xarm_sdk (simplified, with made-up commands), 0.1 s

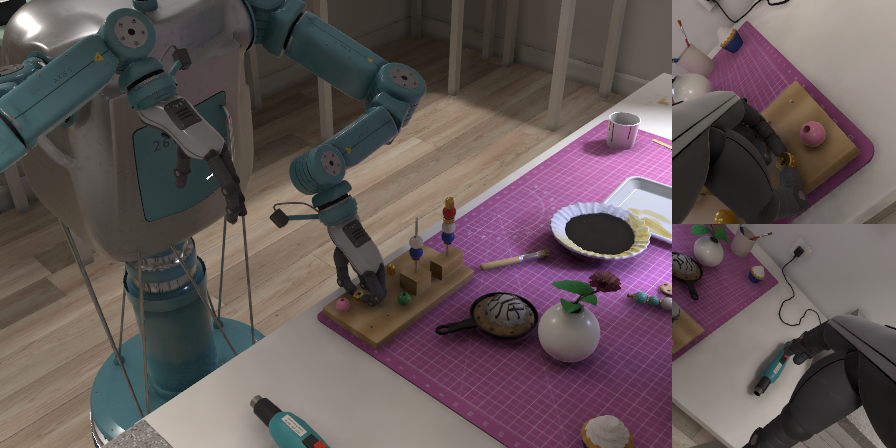R 429 -164 279, 0 0 -100, 100 0 0, 96, tips 15 -12 123, 21 106 124, 4 106 125. L 522 33 15, 0 0 -100, -100 7 0, 7, tips 17 -31 106, 18 -61 108, 6 -44 74. Camera 1152 -681 828, -56 60 -57, 74 67 -4
right.set_servo_cartesian([429.4, -164.4, 279.2, -180.0, 0.0, 90.0])
right.set_gripper_position(850)
right.move_thumb(15.0, -12.0, 123.1)
right.move_index(21.2, 105.6, 124.3)
right.move_middle(4.0, 106.3, 125.3)
left.set_servo_cartesian([522.2, 32.9, 14.9, 179.9, -0.3, -94.2])
left.set_gripper_position(58)
left.move_thumb(17.5, -30.9, 106.0)
left.move_index(17.9, -61.2, 107.7)
left.move_middle(6.3, -43.8, 73.9)

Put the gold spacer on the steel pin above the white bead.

right.set_servo_cartesian([429.4, -164.4, 279.2, -179.9, 0.0, 90.0])
left.set_servo_cartesian([523.2, 33.4, 29.0, 179.9, -0.2, -94.2])
left.set_gripper_position(28)
left.move_thumb(17.7, -32.0, 105.7)
left.move_index(18.9, -56.4, 105.8)
left.move_middle(6.3, -43.8, 71.0)
